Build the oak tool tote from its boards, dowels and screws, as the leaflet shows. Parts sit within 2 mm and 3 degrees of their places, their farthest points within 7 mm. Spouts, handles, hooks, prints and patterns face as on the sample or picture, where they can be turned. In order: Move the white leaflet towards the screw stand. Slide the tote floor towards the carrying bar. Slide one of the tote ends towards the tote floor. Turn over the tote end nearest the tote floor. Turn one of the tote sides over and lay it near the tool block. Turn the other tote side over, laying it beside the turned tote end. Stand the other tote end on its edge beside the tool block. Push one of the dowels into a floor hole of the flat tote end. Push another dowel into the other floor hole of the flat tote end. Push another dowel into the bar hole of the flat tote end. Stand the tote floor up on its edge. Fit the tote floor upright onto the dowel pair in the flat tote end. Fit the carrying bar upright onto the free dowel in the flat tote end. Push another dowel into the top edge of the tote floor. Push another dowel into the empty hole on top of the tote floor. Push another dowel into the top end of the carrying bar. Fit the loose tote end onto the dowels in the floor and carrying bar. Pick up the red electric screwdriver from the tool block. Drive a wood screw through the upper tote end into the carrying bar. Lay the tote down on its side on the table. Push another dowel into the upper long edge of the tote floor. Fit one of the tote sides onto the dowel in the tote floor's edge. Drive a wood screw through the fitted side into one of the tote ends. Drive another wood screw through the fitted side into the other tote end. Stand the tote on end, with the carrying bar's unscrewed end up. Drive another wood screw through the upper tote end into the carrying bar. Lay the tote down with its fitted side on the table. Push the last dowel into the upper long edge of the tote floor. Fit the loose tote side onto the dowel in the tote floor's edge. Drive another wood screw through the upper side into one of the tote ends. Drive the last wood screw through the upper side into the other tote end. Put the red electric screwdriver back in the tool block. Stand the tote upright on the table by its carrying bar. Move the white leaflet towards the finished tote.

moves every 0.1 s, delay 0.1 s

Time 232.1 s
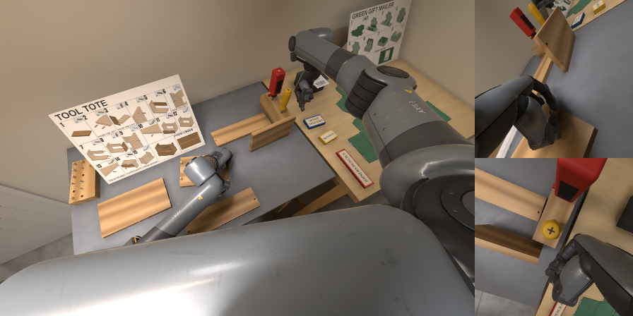C563 R564636376512552415491585551000t523544580i524547624m506544575r487540567e568567318 L486668328501599510457510410002t517468607i525443609m506455564r486457558e421619230 E491562

Lt500500501i500496500m500501505r500502504
Lm500502507r500501505
Lm500501507r500501505
Lm500500506r500501505
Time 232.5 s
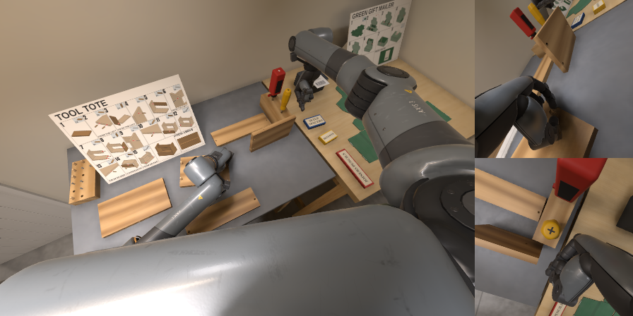C562 R564636376512552415491585551000t523544580i524547624m506544575r487540567e568567318 L486668328501599510457510410004t517468607i525439609m506457569r487459562e421619230 E491562

Lm500499504r500501504
L500500500
hold
L500498500m500500501
L500490500500500501500
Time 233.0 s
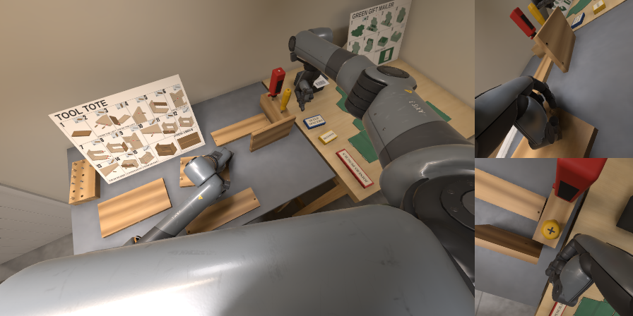C562 R564636376512552415491585551000t523544580i524547624m506544575r487540567e568567318 L486668328501599510457510410005t517468608i525439609m506456574r487460566e421619230 E491562

L499483499e494498504
L497485496497500500500
L494492494494500500500
L493497493493500500500
